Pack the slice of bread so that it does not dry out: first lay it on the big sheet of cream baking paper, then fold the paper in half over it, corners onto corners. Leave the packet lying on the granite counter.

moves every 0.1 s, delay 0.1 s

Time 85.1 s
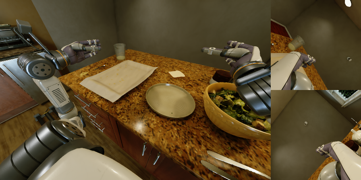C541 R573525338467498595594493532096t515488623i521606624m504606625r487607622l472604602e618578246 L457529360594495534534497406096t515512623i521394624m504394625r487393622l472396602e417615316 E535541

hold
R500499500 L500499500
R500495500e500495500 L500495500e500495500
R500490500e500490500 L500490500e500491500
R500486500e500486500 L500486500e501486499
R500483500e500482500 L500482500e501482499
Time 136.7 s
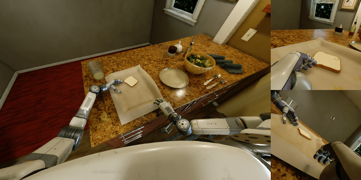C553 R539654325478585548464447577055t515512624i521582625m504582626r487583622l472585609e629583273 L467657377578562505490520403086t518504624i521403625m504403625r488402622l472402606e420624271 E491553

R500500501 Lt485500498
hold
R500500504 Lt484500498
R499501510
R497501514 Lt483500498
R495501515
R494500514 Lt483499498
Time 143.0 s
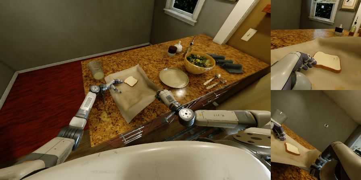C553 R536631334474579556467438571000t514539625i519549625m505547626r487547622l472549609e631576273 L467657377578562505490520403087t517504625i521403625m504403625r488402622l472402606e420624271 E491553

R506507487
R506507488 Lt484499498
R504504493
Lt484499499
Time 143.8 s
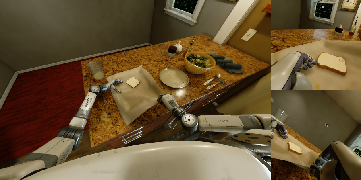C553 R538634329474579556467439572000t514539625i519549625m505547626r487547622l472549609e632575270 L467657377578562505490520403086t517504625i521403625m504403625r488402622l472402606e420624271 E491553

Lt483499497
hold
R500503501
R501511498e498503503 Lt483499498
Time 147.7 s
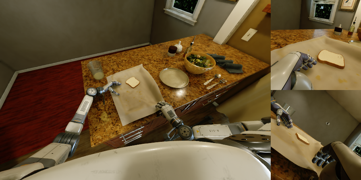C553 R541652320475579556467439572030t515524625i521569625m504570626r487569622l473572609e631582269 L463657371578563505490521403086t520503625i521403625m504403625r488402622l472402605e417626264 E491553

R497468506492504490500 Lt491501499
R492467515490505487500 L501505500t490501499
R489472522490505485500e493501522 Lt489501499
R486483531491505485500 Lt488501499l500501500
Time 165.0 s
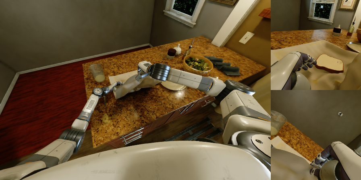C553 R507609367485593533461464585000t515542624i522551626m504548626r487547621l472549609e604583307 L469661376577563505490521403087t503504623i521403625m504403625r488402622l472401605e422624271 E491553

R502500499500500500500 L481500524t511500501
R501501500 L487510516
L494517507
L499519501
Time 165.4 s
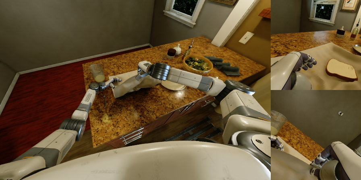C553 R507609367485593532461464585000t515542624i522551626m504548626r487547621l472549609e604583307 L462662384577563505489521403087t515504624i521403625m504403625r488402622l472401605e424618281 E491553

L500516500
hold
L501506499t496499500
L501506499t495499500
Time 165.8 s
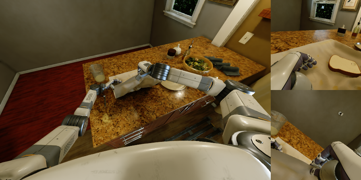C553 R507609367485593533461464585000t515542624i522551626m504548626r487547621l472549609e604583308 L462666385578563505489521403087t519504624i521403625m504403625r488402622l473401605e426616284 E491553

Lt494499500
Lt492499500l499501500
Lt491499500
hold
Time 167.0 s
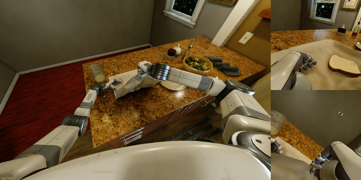C553 R507609367485593533461464585000t515542624i522551626m504548626r487547621l472549609e604583308 L462666385578563505490520403087t518504624i521403625m504403625r488402622l473406607e425616284 E491553

hold
Lt486497499l498494497
Lt485497499
Ll499497499
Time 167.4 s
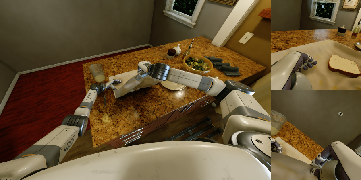C553 R507609367485593533461464585000t515542624i522551626m504548626r487547621l472549609e604583308 L462666385578563505490520403087t517504624i521403625m504403625r488402622l473403606e425616284 E491553

Lt485497499
Lt484497499
hold
hold
R494501513495500498500 Lt484497498
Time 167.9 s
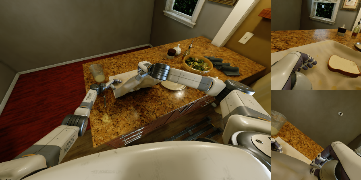C553 R507609367485593533461464585000t515542624i522551626m504548626r487547621l472549609e604583308 L462666386578563504490520403087t516504625i521403625m504403625r488402622l472402605e425616284 E491553

R489500525490500495500
R485500533487500494500 Lt484497498
R483502534487500494500
R483504534487500494500
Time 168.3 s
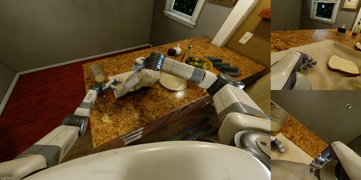C553 R502609378492598516459482589000t515542624i522551626m504548626r487547621l472549609e593580318 L462666386578563504490520402087t516505624i521403625m504403625r488402622l472401605e425616284 E491553

R485506534487500494500
R485508534487500494500 Lt484496499
R485511534487500493500e458486518
R485513533487500493500
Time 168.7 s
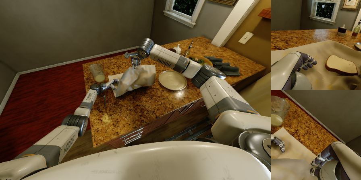C553 R496612390502600497458504591000t515542624i523551626m504548626r487547621l472549609e575575326 L462666386578563505490520402087t516504625i521403625m504403625r488402622l472401605e425616284 E491553

R486514532488500494500 Lt483495498
R487515528489501495500
R490514524491501495500
R495509515495500497500
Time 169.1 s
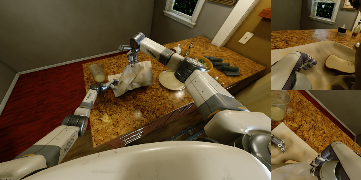C553 R491617401510597480459523588000t515543624i523551626m504548626r487547621l472549609e554570331 L462666386578563505490520402087t516504624i521403625m504403625r488402622l472401605e425616284 E491553

R499504507498500499500
hold
hold
hold
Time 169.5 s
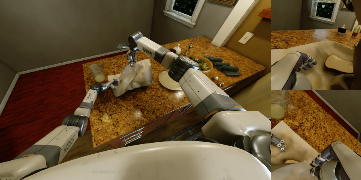C553 R491617402510597478459524588000t515543624i523551626m504548626r487547621l472549609e551569331 L462665386578563505490520402087t515504624i521403625m504403625r488402622l472401605e425616284 E491553

Lt483495498
R499503503
R499503504
hold
R499502503 Lt483494499
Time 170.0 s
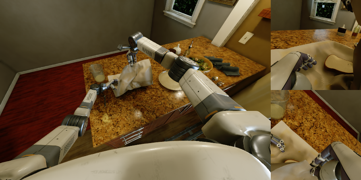C553 R491618402510597478459524588000t515543624i523551626m504548626r487547621l472549609e551569331 L462666386578563504490520402087t515504624i521403625m504403625r488402622l472401605e425616284 E491553

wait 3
Lt484495499
hold
hold
L492500497t493491499i500509500m500508500r500508500l500507503
L486491494t498489500i500511500m500511500r500511500l500510504
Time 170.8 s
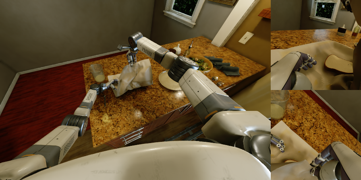C553 R491618402510597478459524588000t515543624i523551626m504548626r487547621l472549609e551569331 L462665385578563504490520402085t515503625i521403625m504403625r488403622l472402606e424617283 E491553

L481484490t501492499i500505500m500505500r500505500l500506502
L479478487t504498500i500503500m500504500r500504500l500504501
L475475482t502495500i500505500m500503500r500507500l500506500
L473473478t502479498i500514499m500508499
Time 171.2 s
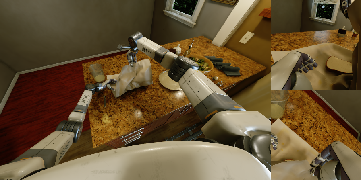C553 R491618402510597478459525588000t515543624i523551626m504548627r487547621l472549609e551569330 L454658380577564505490521403066t514493624i521412625m504412625r488412622l472411609e416620273 E491553

L473472476499498499500t501492500i500504500m500502500
L475472476498495499500t500506500i500496500m500499500r500496500l501498501
L480473476496490498500
L487473476495486497500r500496500e474502462
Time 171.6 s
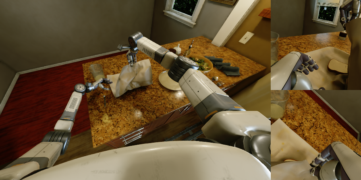C553 R491618402510597478459525588000t515543624i523551626m504548627r487547621l472549609e551569330 L443646370577563509495519402057t515487625i521416625m504415625r488415622l473413610e404623259 E491553

L494475477494485497500l500498499e479500465
L498477478494484497500
L500479481494484496500l499497499
L501480482494484496500l499497499
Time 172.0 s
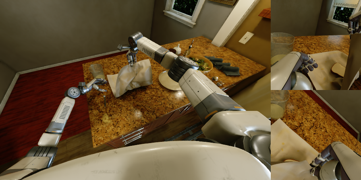C553 R491618402510597478459524588000t515543624i523551626m504548627r487547621l472549609e551569330 L440636361576562521519511402064t515493624i521414625m504414625r488413622l474414610e397623245 E491553

L503479481495483497500
L506478480496483497500
L509477479496483497500
L513475478497483497500
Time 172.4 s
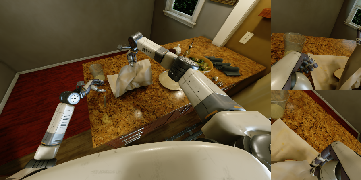C553 R491618402510597478459525588000t515543624i523551626m504548627r487547621l472549609e551569330 L442627353572560536542503410064t515493624i521414625m504414625r488413622l473414610e404629236 E491553

L518474477499482498500
L521475477500483498500l499497499
L521478480500485498500
L517482484500488499500e528508498
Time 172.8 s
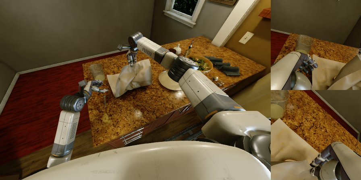C553 R491618402510597478459525588000t515543624i523551626m504548627r487547621l472549609e551569330 L448616344562558552564500423064t515493624i521414625m504414625r488413622l473414610e422635232 E491553

L510490491e511503500
Le502501500
L500501501500500499500l499497499
hold
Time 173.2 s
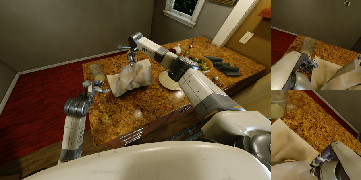C553 R491618402510597478459524588000t515543624i523551626m504548627r487547621l472549609e551569330 L451612341558558557570500429064t515493624i521414625m504414625r488413622l473414610e425636232 E491553

hold
hold
Ll499497499
hold
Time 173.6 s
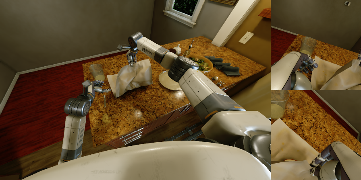C553 R491618402510597478459524588000t515543624i523551626m504548627r487547621l472549609e551569330 L452612341558557557570499429064t515493624i521414625m504414625r488413622l473414610e425636232 E491553

hold
L500500500
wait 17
L507499506505497499500t500496500i500502500m500501500r500504500l499501499e503501497
L514498512511494498500t501483499i500509500m500504500l499501499e509502495
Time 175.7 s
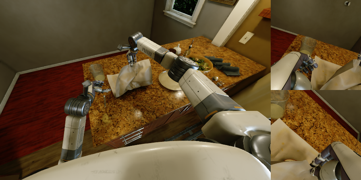C553 R491618402510597478459524588000t515543624i523551626m504548627r487547621l472549609e551569330 L452612341558557558571500429064t515493624i521414625m504414625r488413622l473415610e425636232 E491553

L519498516514492497500t500494500i500504500m500502500l499500499e517503494
L520498517515491496500t501481497i500511499m500507499l499497498e523504495
L520499518514491496500t500507500i500498500m500501500l499496498e525503499
L519500519512493497500l499496498e524503504
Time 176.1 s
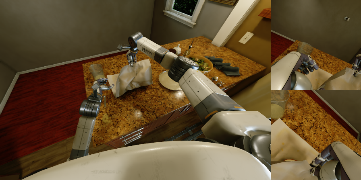C553 R491618402510597478459524588000t515543624i523551626m504548627r487547621l472549609e551569330 L459610349552541575579510439041t516477623i521423625m504419625r488417622l473419611e434638230 E491553

L516501520509495498500l499497498e514501511
L512504520505498499500l499497498e501499516
L508506520l499497498e493498520
L506507520l499496498e489497522
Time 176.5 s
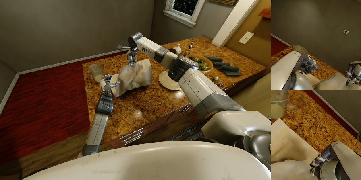C553 R491618402510597478459524588000t515543624i523551626m504548627r487547621l472549609e551569330 L465611358549531582582514445056t515489624i521418625m504418625r488417622l473419611e436638236 E491553

L506506520l499496498e488496523
L506506520l499496498e489495523
L506506519l499497498e489495523
L506506517l499497498e490495521
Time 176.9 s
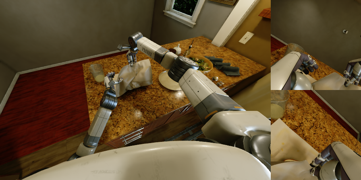C553 R491618402510597478459524588000t515543624i523551626m504548627r487547621l472549609e551569330 L468614366549531582582514445056t515489624i521418625m504418625r488417622l474418611e432636246 E491553

L503503511l499497498e494496513
Ll499496498e497498505
Ll499496498
Ll499496498
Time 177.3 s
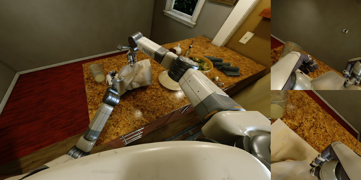C553 R491618402510597478459524588000t515543624i523551626m504548627r487547621l472549609e551569330 L469615370549531581582514445056t515489624i521418625m504418625r488417622l474419611e430635249 E491553

Ll499497498
Ll499497498
Ll499497498
Ll499496498
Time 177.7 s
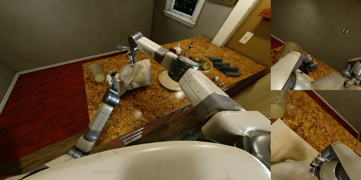C553 R491618402510597478459524588000t515543624i523551626m504548627r487547621l472549609e551569330 L469615370549531581582514445056t515489624i521418625m504418625r488417622l474419611e430635249 E491553

Ll499496498
Ll499496498
Ll499496498
Ll499497498
Ll499497498
Ll499497498
Ll499496498
Ll499496498
Ll499496498
Ll499497498
Ll499497498
Ll499497498
Ll499496498
Ll499496498
Ll498496498
Lt500496500i500504500m500503500r500504500l498494498
Lt500494500i500505500m500505500r500505500l499496498
Li500505500r500505500l499496498
Lt500496500i500505500m500505500r500505500l499497498
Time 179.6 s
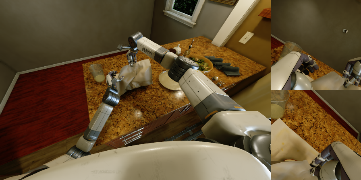C553 R491618402510597478459524588000t515543624i523551626m504548627r487547621l472549609e551569330 L469615370549531581582514445048t515485624i521422625m504421625r488421622l474417611e430635249 E491553

Lt500496500i500505500m500505500r500505500l499497498
Li500505500m500505500r500505500l499497498
Lt499496500i500505500m500505500r500505500l499492498
Lt499496500i500505500m500505500r500505500
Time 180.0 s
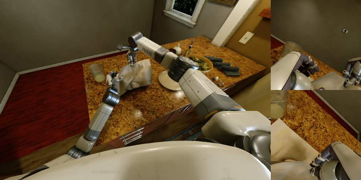C553 R491618402510597478459524588000t515543624i523551626m504548627r487547621l472549609e551569330 L469615370549531581582514445038t516481624i521428625m504427625r488427622l473418611e430635249 E491553

Li500505500m500505500r500505500
Lt500496500i500505500m500505500r500505500
Lt500496500i500505500m500505500r500505500
Lt500496500i500505500m500505500r500505500
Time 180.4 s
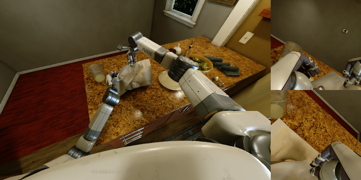C553 R491618402510597478459524588000t515543624i523551626m504548627r487547621l472549609e551569330 L469615370549531581582514445028t515476624i521434625m504433625r488433622l472410609e430635249 E491553

Lt500496500i500505500m500505500r500505500
Lt500496500i500505500m500505500r500505500
Lt500496500i500505500m500505500r500505500
Lt500496500i500505500m500505500r500505500
